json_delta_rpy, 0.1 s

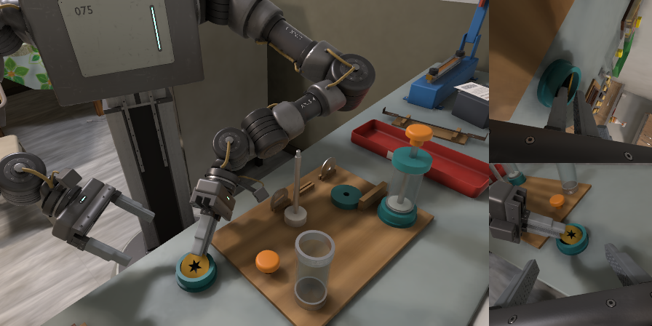R 512 -60 90, 42 73 -54, 87 -50 0, 92. L 544 42 43, 65 -55 -53, 40 -34 85, 10. Camera 988 -2 544, -78 25 -58, 34 94 -5

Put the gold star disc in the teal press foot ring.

{"left": {"position": {"x": -1.6, "y": 1.3, "z": 1.1}, "grip": 0.09}}
